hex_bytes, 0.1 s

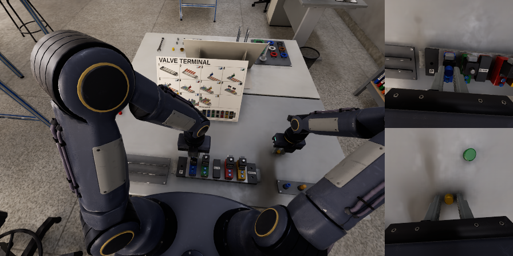R 400 721 342, 0 100 0, 99 0 -10, 32. L 5 626 282, -1 100 0, 99 0 -10, 17. Base. Head 6 57. Camera 737, 0 84 55, 100 0 0

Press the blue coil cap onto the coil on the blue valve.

7FE7FD804800800800B6880080281B800800800FFF800800800800800
